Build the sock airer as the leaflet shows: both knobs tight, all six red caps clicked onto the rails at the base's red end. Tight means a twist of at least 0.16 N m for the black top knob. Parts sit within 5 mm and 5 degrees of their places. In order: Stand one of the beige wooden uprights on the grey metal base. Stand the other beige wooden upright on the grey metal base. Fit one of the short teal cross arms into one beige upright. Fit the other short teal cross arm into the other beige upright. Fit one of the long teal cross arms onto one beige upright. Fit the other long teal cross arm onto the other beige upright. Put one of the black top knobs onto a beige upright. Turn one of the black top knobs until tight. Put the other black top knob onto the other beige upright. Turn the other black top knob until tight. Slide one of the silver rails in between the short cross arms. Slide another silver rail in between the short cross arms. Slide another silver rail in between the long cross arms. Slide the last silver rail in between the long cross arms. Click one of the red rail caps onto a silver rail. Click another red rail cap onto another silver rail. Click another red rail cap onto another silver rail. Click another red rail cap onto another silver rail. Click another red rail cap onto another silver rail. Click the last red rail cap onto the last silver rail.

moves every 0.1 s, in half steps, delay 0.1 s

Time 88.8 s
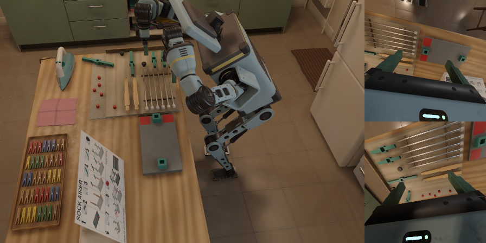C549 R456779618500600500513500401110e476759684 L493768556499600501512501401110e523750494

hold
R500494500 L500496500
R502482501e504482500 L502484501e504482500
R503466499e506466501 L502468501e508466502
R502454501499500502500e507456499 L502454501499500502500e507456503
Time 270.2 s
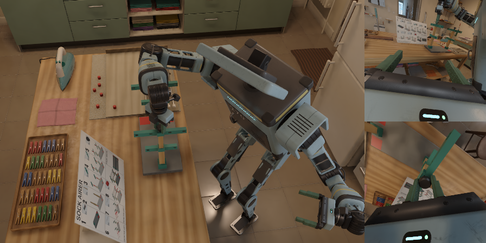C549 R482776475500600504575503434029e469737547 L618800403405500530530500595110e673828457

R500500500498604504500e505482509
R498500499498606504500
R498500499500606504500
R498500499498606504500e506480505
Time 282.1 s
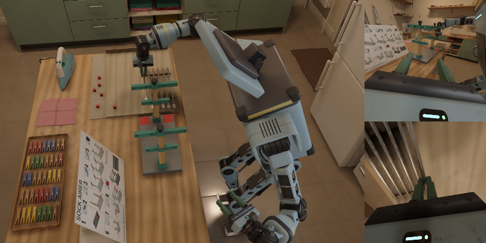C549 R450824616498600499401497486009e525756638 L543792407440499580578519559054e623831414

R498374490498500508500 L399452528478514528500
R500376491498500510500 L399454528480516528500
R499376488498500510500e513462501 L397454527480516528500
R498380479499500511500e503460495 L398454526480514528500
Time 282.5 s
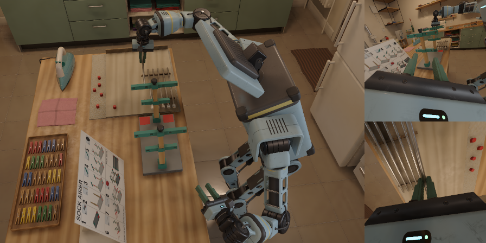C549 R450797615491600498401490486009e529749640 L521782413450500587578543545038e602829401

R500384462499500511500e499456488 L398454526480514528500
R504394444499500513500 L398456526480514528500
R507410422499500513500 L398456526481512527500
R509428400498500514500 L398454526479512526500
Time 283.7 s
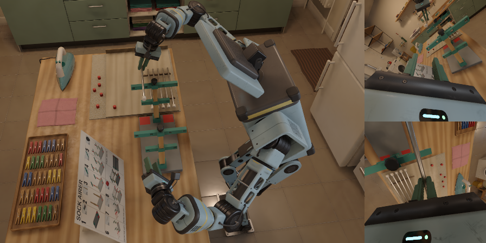C549 R456765554463593495408463487009e518730623 L475761426470512595557582508038e548803393

R513498376498500510500
R513500376499498511500
R513500376499498513500e472474408
R513500376497500512500e478474404
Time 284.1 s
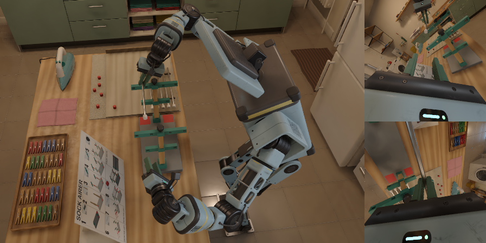C549 R459764527456590494411456487009e510724605 L475761426470512595557582508038e548804393

R512498378497500512500
R512498378499500513500 L500500500
R512500382499500513500
R513498391497498512500
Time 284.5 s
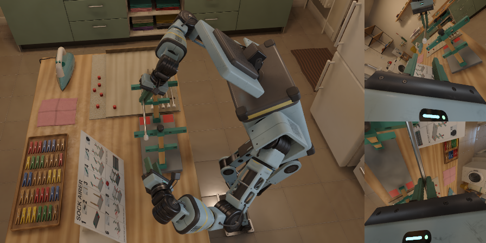C549 R462764501448585494415448488009e506719583 L475761426470512595557582508038e548804393

R509498418498498510500
R506498443
R504500473499500502500
R502500492
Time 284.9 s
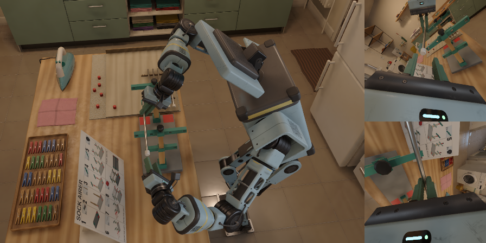C549 R464764484444582492419443488009e506719566 L475761425469512595557582508038e548804393

hold
hold
hold
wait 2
L490500522
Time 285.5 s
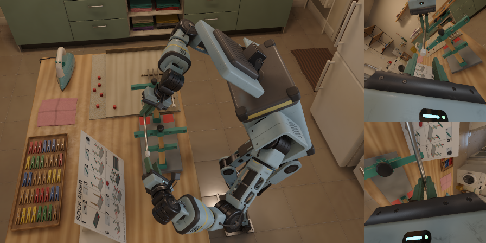C549 R464764484444582492419443488009e506719566 L475761425469512595557582508038e548804393

L481500542502500501500
L480500548
L483500541503500499500
L489500524e487506518
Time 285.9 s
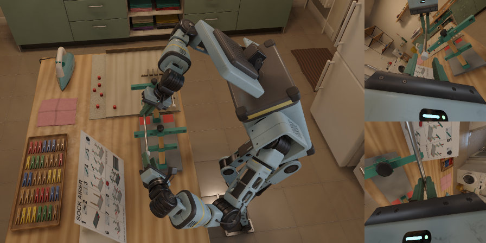C549 R464764484444582492419443488009e506719566 L472761432470511595557582509038e546805396

hold
L500500500
hold
L500500500500500500462
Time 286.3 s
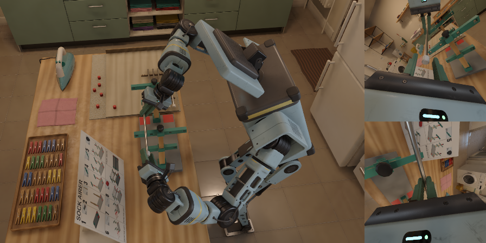C549 R464764484444582492419443488009e506719566 L470761435470510595557582510038e544805398

L500500500
hold
hold
hold
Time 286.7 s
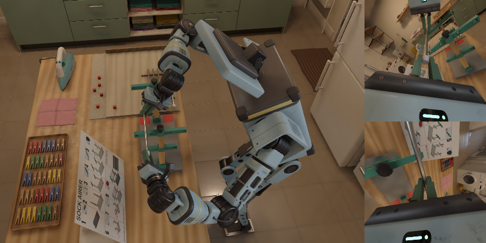C549 R464764484444582492419443488009e506719566 L470761435470510595557582510017e544805398

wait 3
R500500500500500500514
R500500500500500500512
hold
hold
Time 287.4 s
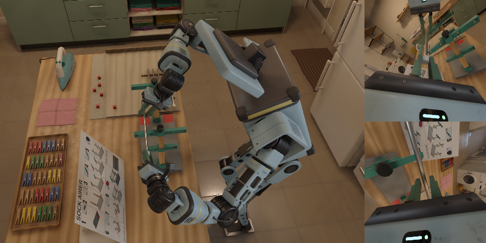C549 R464764484444582492419443488021e506719566 L470761435470510595557582510017e544805398

R507490503 L502500486
R519470507 L506502463
R521462532e515474535 L511502437
R508474574e510480573 L514502412
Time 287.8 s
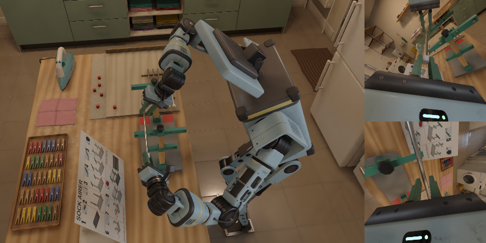C549 R465761485444582492419443488021e507717566 L471762432470510595557582509017e545805396

R496488608501500498500 L517504396
R489496620500500496500 L515504390
R489500620502500492500 L516508389e524454454
R490500621502500490500 L521510384500498500500e532442444
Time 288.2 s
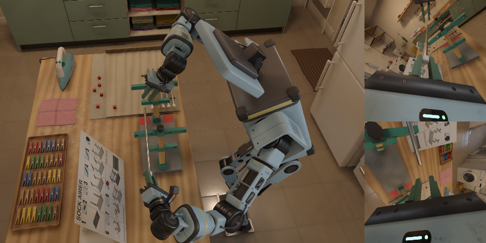C549 R466758505444583492418444488021e508716586 L474763411470510595557582510017e548799389

R491500619502500490500 L520526399e531452457
R489502623501500487500 L517550424e529474471
R489512623502500486500 L512578459e526504488
R489522618502500486500 L509590486
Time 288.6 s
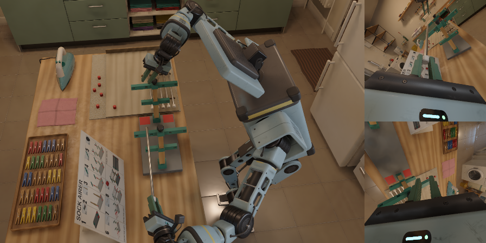C549 R463758531451587493414450487021e513721609 L479769390469510595556582510017e555789380

R491532615502502486500 L508594502
R492546613503502484500e534542569 L508596506
R493558607503500484500e534540560 L508592506
R493568600503500484500 L506590505
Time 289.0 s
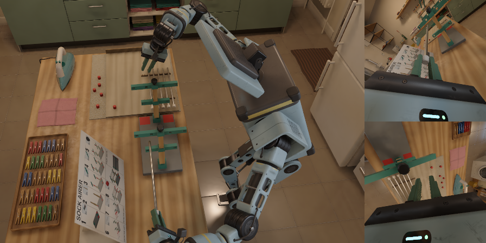C549 R461764556461592494409460487021e521730626 L481789388469510594556582510017e559796381

R494576594503500484500 L505578504
R494584590503500484500 L505562504
R495590583503500484500 L503538503
R496592580503500484500
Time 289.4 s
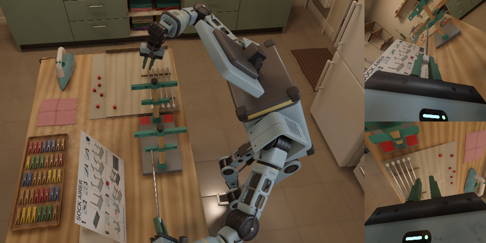C549 R460781577472596496405472486021e527740636 L482806389469510594556582510017e561802383

R496592580503502484500 L500502500
R496592580502502486500e517528516
R496590580502500486500
R495590582503500484500
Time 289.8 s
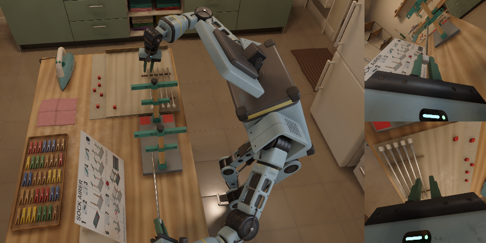C549 R459801595484599497402484486021e531748641 L482808390469510594557582510017e561803384

R495588577503500484500 L500498500
R497584573502500486500
R497570563502500490500
R497550545503500493500
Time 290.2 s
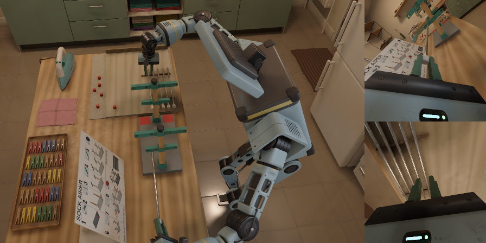C549 R458820611496600499401496486021e531755642 L482808390469510594557582510017e561803384

R497530525503500495500
R499512511
hold
hold
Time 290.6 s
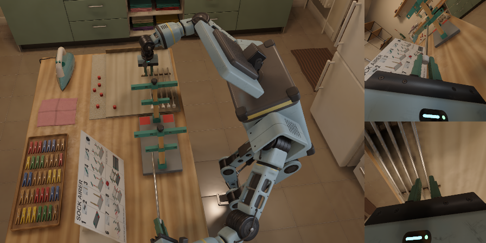C549 R458827618500600500401500486021e530757642 L482808390469510594557582510017e561803384

hold
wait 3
L498500499
L494498499
L489496499
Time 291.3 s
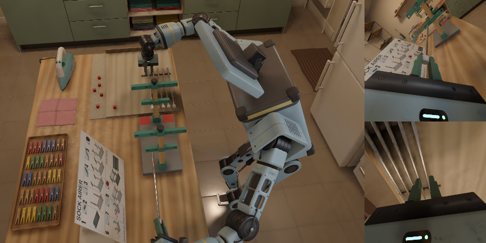C549 R458827618500600500401500486021e530757642 L482808390469510594557582510017e561803384

L489496499
L491496500
L491496500
L490496502498498499500
